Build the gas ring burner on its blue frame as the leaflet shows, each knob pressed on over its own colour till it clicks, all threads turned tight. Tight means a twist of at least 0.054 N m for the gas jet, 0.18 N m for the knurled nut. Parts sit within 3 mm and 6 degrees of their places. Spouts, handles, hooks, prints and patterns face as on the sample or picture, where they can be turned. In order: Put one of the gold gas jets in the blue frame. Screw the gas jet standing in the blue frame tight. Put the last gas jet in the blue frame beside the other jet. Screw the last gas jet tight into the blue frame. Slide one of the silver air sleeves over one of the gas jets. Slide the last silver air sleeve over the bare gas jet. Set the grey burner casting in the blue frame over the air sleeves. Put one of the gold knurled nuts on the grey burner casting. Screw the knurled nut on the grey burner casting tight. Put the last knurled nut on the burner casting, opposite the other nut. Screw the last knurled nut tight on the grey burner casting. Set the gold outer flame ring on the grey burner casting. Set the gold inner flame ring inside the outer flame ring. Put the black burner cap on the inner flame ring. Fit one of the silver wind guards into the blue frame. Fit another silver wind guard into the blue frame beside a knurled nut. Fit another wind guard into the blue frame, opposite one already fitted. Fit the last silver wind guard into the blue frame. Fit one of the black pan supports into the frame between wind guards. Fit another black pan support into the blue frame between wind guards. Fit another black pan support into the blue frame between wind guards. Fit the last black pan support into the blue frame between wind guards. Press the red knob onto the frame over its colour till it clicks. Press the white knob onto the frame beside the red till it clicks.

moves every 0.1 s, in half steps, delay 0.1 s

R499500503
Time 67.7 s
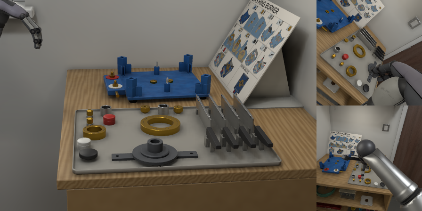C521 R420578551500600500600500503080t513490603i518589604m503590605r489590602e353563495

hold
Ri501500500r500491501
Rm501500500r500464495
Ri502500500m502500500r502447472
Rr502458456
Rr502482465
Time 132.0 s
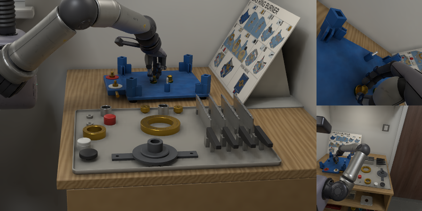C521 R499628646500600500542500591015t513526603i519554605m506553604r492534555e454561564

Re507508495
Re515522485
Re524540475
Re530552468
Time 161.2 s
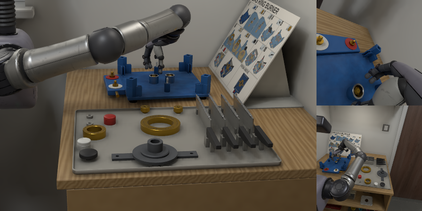C521 R500619643500600500440500580048t513509605i520570605m505570605r491534555e469584571

R502484382500522500500e470500389
R503494368500526500500e460508380
R502498362498528501500e455516384
R501500360498528501500e448514392
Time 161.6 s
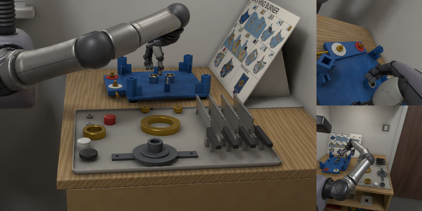C521 R500616621500600501453500588049t513508605i520570605m505570605r491534556e463583550

R501498360498528501500e443516401
R502500362500526500500
R502498362500526500500
R502500362498526501500
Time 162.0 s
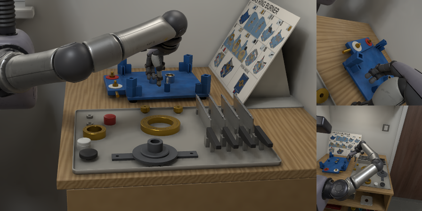C521 R501616600500600500466500594049t513508605i520570605m505570605r491534556e455585537

R502498362498528501500
R501500360498528501500
R501498360500528500500
R501498360498528501500
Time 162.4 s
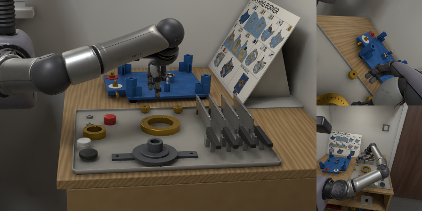C521 R501616573500600500484500599049t513508605i520570605m505570605r491534556e442590524

R502498362498528501500
R502498362498526501500
R502500362498526501500
R502500362500528500500
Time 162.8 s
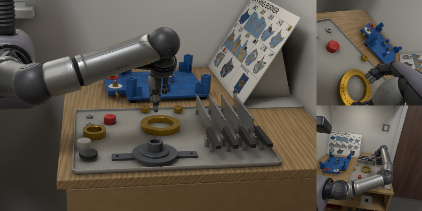C521 R502616550500600500500500600049t513508605i520570605m505570605r491534556e435593519

R504500366500528500500
R502502373497526499500
R502510397497520499500
R500520424497514499500
